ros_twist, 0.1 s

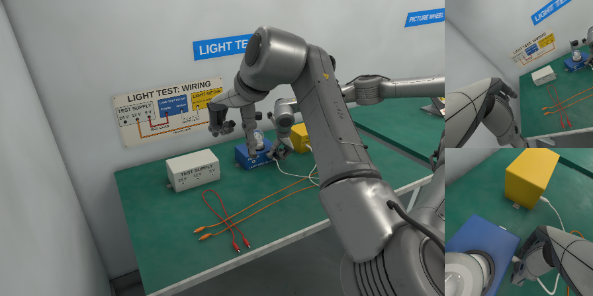R 718 -1 37, 32 43 -84, -29 -80 -52, 0, tips 18 41 121, 19 63 123, 7 48 68, -11 47 60. L 446 505 453, 0 0 -100, -100 0 0, 74, tips 9 10 133, 17 -112 134, 6 -47 81, -11 -43 75. Base. Camera 46 898 777, 64 -57 -52, -68 -73 -4

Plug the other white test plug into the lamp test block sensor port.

right_twist: {linear: {x: 0.000, y: 0.000, z: 0.000}, angular: {x: 0.00, y: 0.00, z: 0.00}}
right_gripper: {position: 0.000}
right_thumb: {thumb_x: 0.000, thumb_y: 0.000, thumb_z: 0.000}
right_index: {index_x: 0.000, index_y: 0.000, index_z: 0.000}
right_middle: {middle_x: 0.000, middle_y: 0.000, middle_z: 0.000}
right_ring: {ring_x: 0.000, ring_y: 0.000, ring_z: 0.000}
left_twist: {linear: {x: 0.000, y: 0.000, z: 0.000}, angular: {x: 0.00, y: 0.00, z: 0.00}}
left_gripper: {position: 0.074}
left_thumb: {thumb_x: 0.000, thumb_y: 0.000, thumb_z: 0.000}
left_index: {index_x: 0.000, index_y: 0.000, index_z: 0.000}
left_middle: {middle_x: 0.000, middle_y: 0.000, middle_z: 0.000}
left_ring: {ring_x: 0.000, ring_y: 0.000, ring_z: 0.000}
cmd_vel: {linear: {x: 0.000, y: 0.000}, angular: {z: 0.00}}
